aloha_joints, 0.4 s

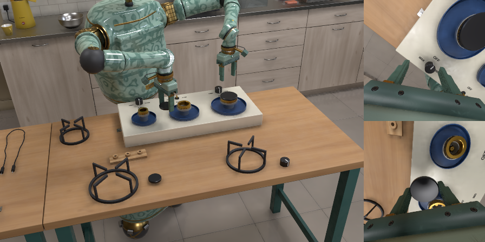R joints 107 38 -108 118 -115 92 -25, 401 -145 150, -1 -1 -100, -97 24 0, 63. L joints 115 49 -119 112 121 -86 78, 440 240 152, 0 0 -100, -11 -99 0, 70. Torso joints 356. Base. Camera 1394 -1133 947, -57 62 -53, 75 66 -4
[2.003, 0.862, -2.069, 1.962, 2.117, -1.502, 1.357, 0.63, 1.864, 0.665, -1.879, 2.064, -2.002, 1.602, -0.432, 0.57, 0.356, 0.000, 0.000, 0.000]

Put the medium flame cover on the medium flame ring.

[2.003, 0.863, -2.069, 1.961, 2.117, -1.502, 1.357, 0.63, 1.801, 0.407, -1.823, 1.932, -2.004, 1.602, -0.299, 0.47, 0.356, 0.000, 0.000, 0.000]
